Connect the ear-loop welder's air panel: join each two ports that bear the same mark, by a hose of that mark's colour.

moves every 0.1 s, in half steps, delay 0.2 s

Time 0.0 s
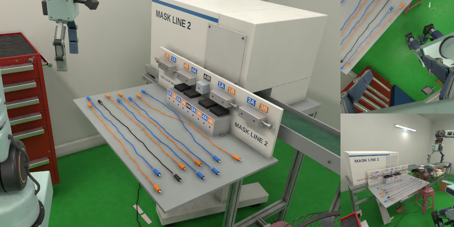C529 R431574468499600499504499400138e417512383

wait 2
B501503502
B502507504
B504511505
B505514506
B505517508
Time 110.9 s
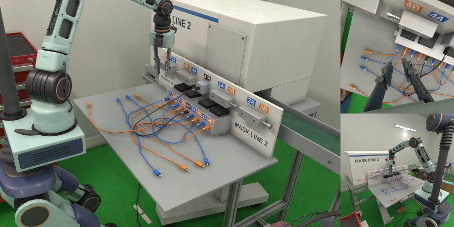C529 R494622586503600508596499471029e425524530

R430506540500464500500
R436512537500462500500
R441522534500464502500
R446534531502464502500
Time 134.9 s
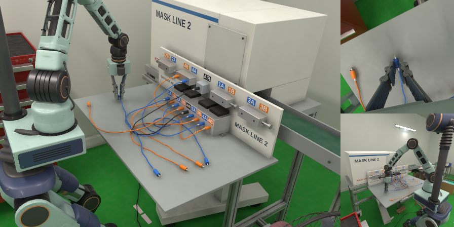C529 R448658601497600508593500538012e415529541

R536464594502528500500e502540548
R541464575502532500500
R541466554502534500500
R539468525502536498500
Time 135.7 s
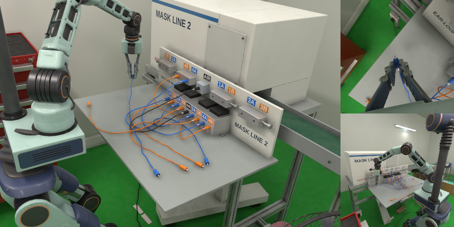C529 R464643625501600509599500490012e416539553

R535472489500536500500
R537472490500536500500
R538472488500538500500
R537472490500538500500e501506506
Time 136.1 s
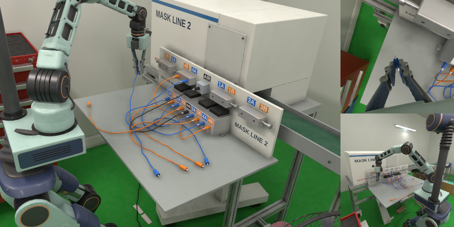C529 R471637623503600508594500465012e417539552

R537472490500538500500
R539480492498538500500
R544486494500538500500
R548498496500536500500
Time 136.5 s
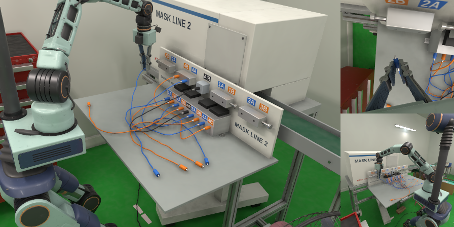C529 R480630620506600507577500436012e419540554

R549506499500532500500
R541510501500524500500
R529508498500518500500
R515504499500510498500
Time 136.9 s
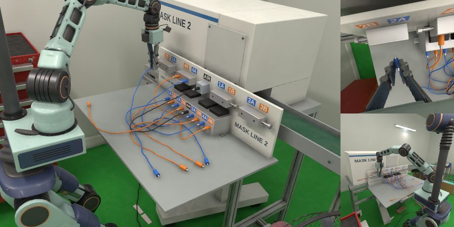C529 R491630620507600505558500419012e424545557

hold
R500500500
hold
R502500500
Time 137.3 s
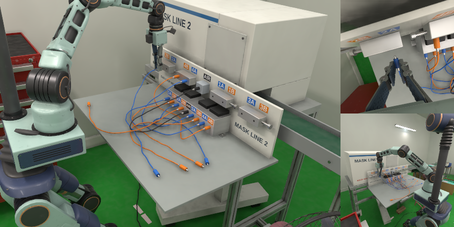C529 R493631620508600504553500415012e425546558

R513502499
R525504499
R526502504
R521500509
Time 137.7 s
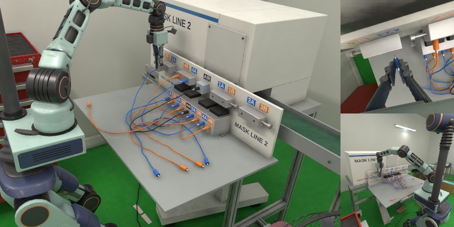C529 R496631619508600504553499415012e427548558

R520498513502500498500
R527496516505500497500
R534496522506500493500
R539494525507500489500
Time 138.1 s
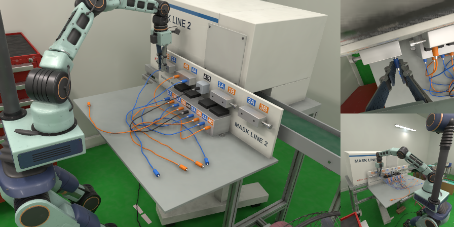C529 R499631621507600504553500415012e430550559

R539494525
R533494520508500492500
R520496513508500494500
R511498507505500495500
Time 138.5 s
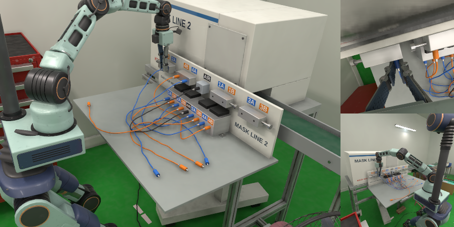C529 R500631622507600503553499415012e433553560

R500498500503500497500
R493500494500500498500
R493500494500500500500e487496501
hold
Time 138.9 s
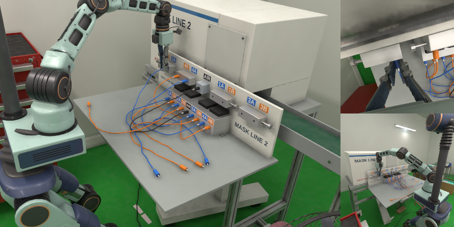C529 R500631622507600504553500415012e432551559

hold
R493500494498500502518
hold
hold
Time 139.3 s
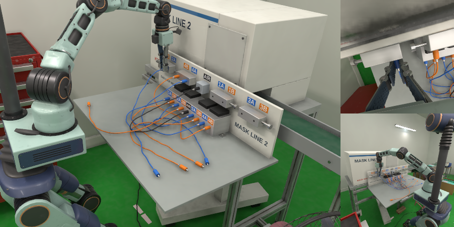C529 R500631622507600505553500415013e430551559

hold
R500496500
R495476497500498500500
R486456491502494498500
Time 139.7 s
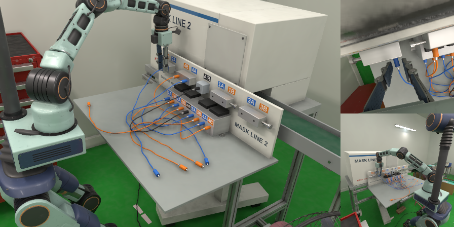C529 R499631621507600504553500415030e430551559

R456456478502482498500
R425470467500472500500
R408484461498468500500
R405494458498466500500
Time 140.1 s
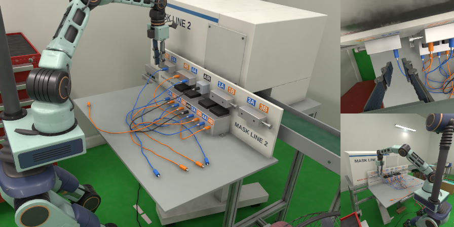C529 R490623617507600506563501423030e422540553

R403498456500466500500e442444438
R403498456500466500500
R401500455498466502500
R401500455498466502500
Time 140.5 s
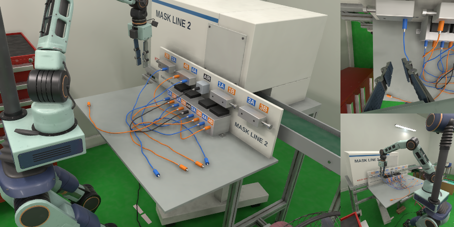C529 R469622607506600508581500442030e410527538

R403500456498466502500
R403500456498466500500
R405506458498466500500
R407514459498464502500
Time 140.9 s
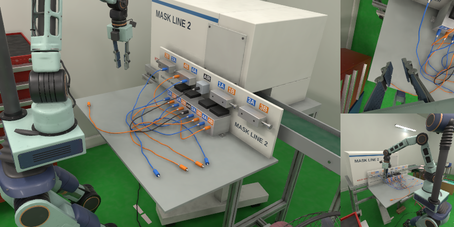C529 R447622597504600509594500465030e405518521

R414528462498464502500
R421542466500464502500
R431556470500464502500
R441570472498464502500
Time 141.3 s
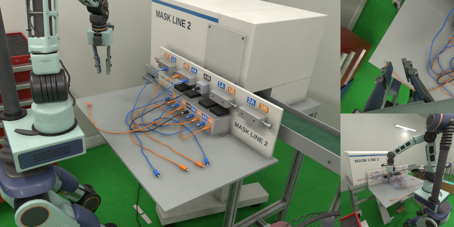C529 R430627590502600509599499489030e405515512

R450582477498464500500
R459586483500468500500
R472570488500476502500
R483548492500484502500
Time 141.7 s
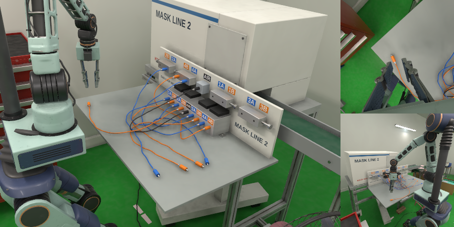C529 R418643584499600508599499516030e403516513

R493524494
R497506497502498500500
hold
hold
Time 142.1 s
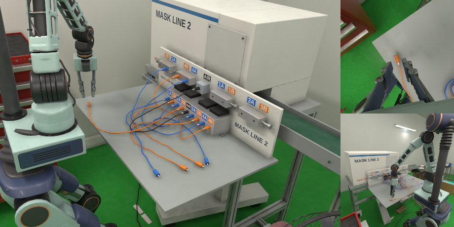C529 R414652583498600508597500526030e401518520

R502516500
R502532500
R500544500
R500546500
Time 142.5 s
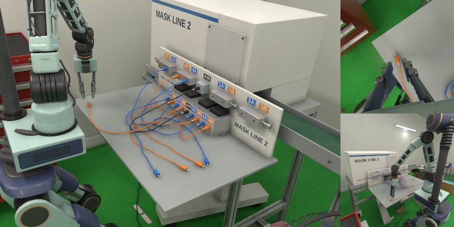C529 R414654583498600509596500526030e401518520

R500538500
R500528500500500500500
R500514500
hold
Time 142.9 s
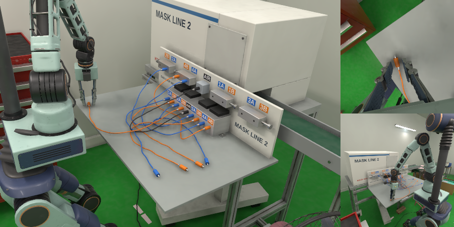C529 R414664583498600508596500526030e401522529

hold
R500500500500500500470
hold
hold
hold
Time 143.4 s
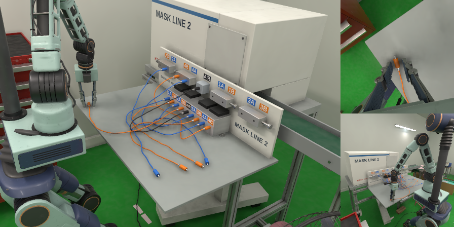C529 R414664583498600508596500526026e401522530

hold
hold
hold
hold
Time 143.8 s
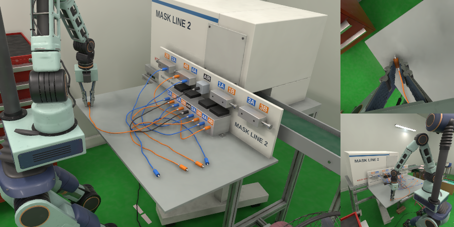C529 R414664583498600508596500526012e401522530

hold
hold
R500478510
R505458526
R523458552500502500500
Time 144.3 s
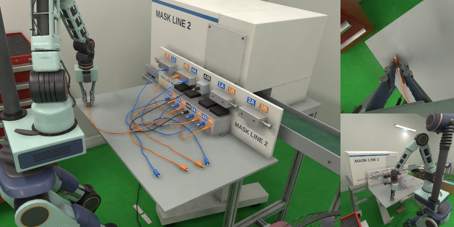C529 R414664583498600508596500526012e401522529

R545474574500504500500
R557482584500506500500e507526551
R559484585500506500500e509530553
R559484585502506500500e515534553
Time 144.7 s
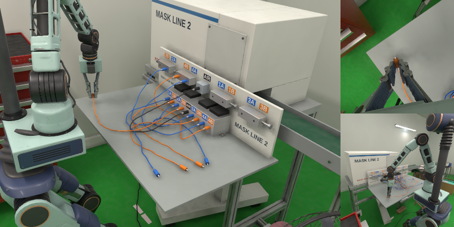C529 R421656596498600508597500524012e402524534

R562484588502506498500
R561484585502506498500
R559484585502506500500
R559484585502506500500
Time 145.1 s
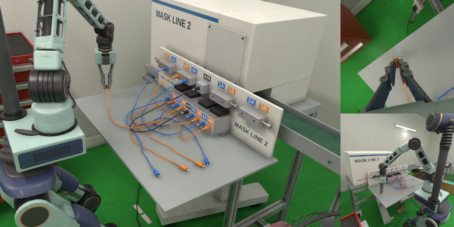C529 R435652615498600508598500520012e406533546

R559482583502510498500
R559476566502520498500
R557472546502528500500
R549470519502534500500
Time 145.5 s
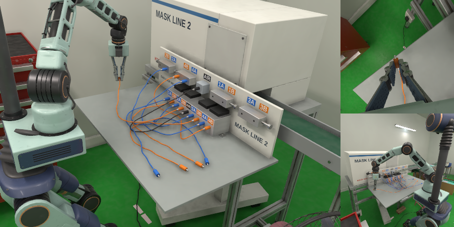C529 R448648633499600508599500513012e413543557

R538470502502536498500e500500502
R532470495500536498500e494498499
R532472493500536500500
R535474491500536500500
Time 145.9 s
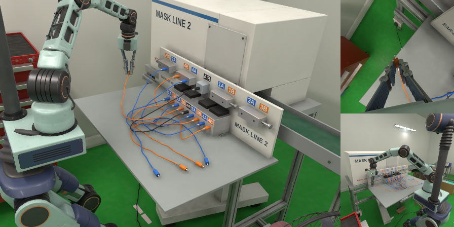C529 R458642636501600509599500486012e415545558

R534472493500536500500
R532472495500536500500
R534474495500536500500
R534472493500536500500
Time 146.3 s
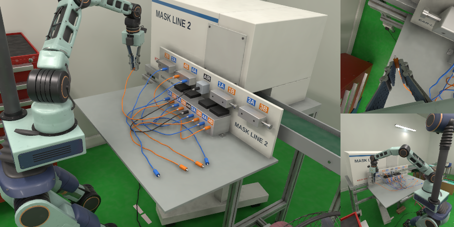C529 R464636635503600508593500463012e416545558

R534474493500536500500
R541480493500538500500
R544488495500536500500
R546500498500534500500
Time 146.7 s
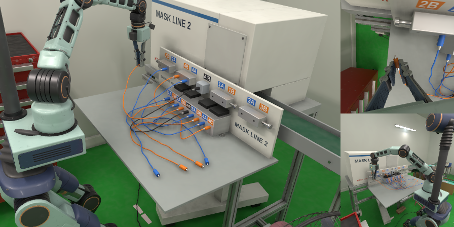C529 R472630634505600507579500439012e418546558

R545508500500530500500
R539510500500524500500e517526516
R527508498500518500500
R512504501
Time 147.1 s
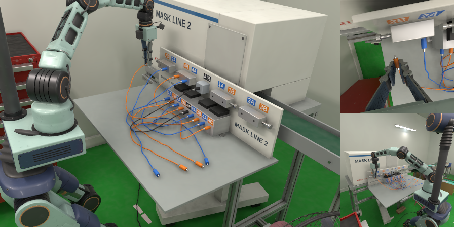C529 R483630633507600505558500419012e424552562

hold
R500498500500500500500
hold
R502500500
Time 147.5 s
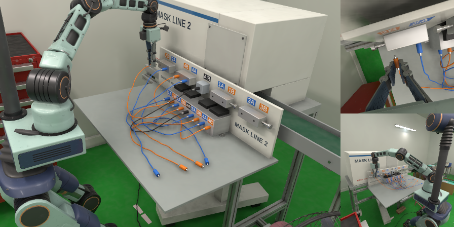C529 R486631633507600505553500415012e424553562

R512502501
R522504501
R524502503
R521500509
R522498513503500497500
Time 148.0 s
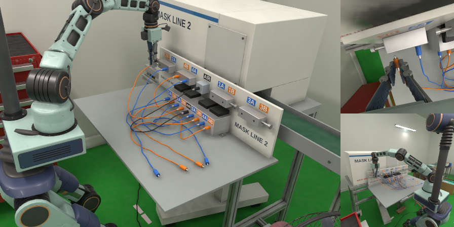C529 R489631633507600504553500415012e428555563

R525498516503500495500
R534496522506500493500
R539494525506500491500
R538494523
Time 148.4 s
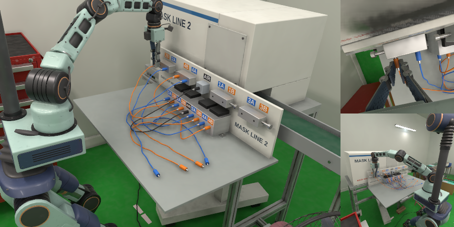C529 R491631634507600504553500415012e431558564

R531494519
R522496513508500494500
R511498507505500495500
R502500500503500497500
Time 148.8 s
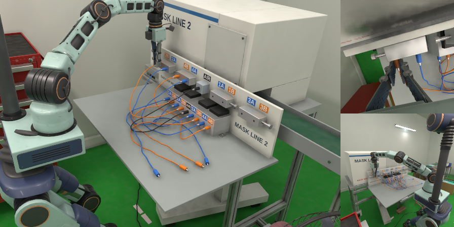C529 R492631635507600503553499415012e433560565

R495500495502500500500
R495500495
R495500495
hold
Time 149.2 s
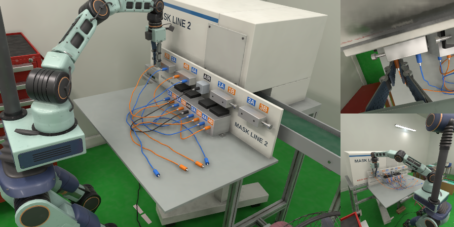C529 R492631635507600505553501415012e431557564

hold
R493500494498500500518
hold
hold
R500500500
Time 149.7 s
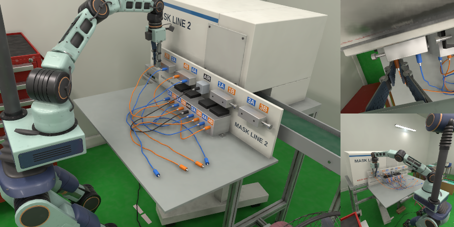C529 R491631634507600504553500415017e430557563

hold
hold
R498486498500502500500
R495462495500504500500
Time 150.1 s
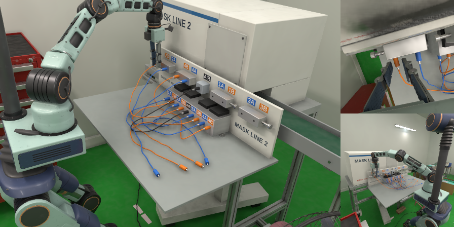C529 R491631634507600504553500415030e430557564

R494452472500510500500
R498464434500518500500
R500478406500522500500e450428456
R503490396500524500500
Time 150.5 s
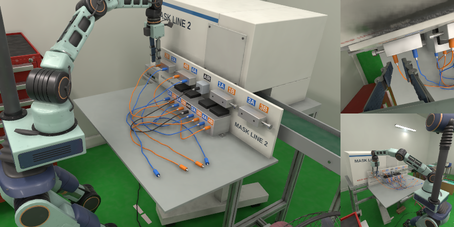C529 R490624629507600504548500412030e426549559

R504498392498526500500
R504500392498526500500
R504500392498526500500
R505500393498526500500
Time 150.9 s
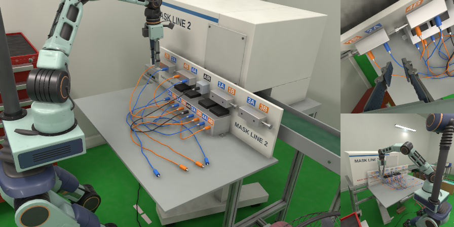C529 R491622606508600503531501405030e417535547

R505500393498526500500e480464451
R504498392498526502500e482466451
R504498392498526502500e487468450
R506500391498526500500
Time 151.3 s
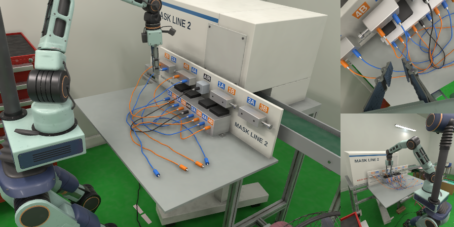C529 R491622586509600502514501401030e414527538

R504500390498526500500
R503498394498526500500
R503498394498526502500
R504500392498526502500
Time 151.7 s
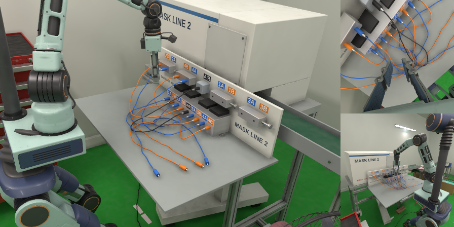C529 R492622561509600500494501400030e412520526

R505500393498526500500e499482440
R505498393498526500500e500484434
R503498402498524500500e504486425
R503500415500520502500e517488407
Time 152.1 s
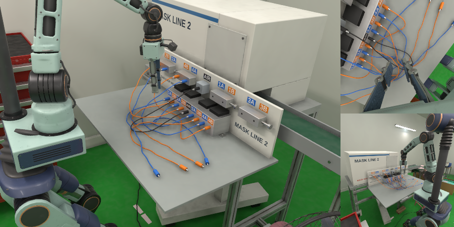C529 R492622535508600498472501404030e412514507

R500500424500518502500e531494380
R502498418498520500500
R503498404498522500500
R505500397498524500500
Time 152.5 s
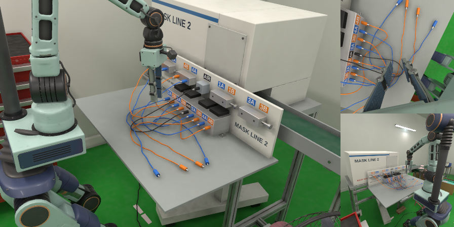C529 R493622516507600497458501409030e417513481

R504506392498526500500e485508447
R503516394498528500500e487506466
R502532398498530500500e496502491
R504550411498530502500e511500505
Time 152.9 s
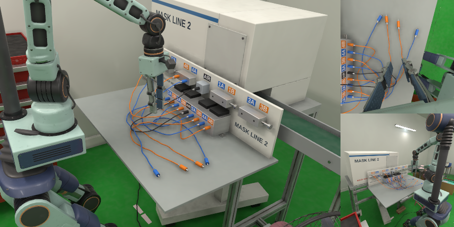C529 R494623493507600496441501419030e414515468

R504566419498530500500e531506490
R505578431498528500500e542514468
R504586446500526500500
R504580462498522500500
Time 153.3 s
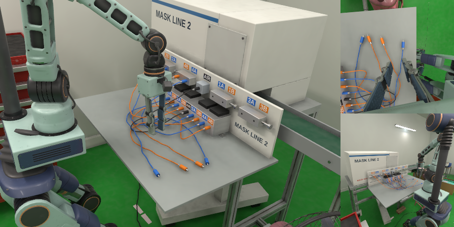C529 R494635474505600494424500434030e420517463

R501562476498516498500
R501536488498508498500
R501514494
hold
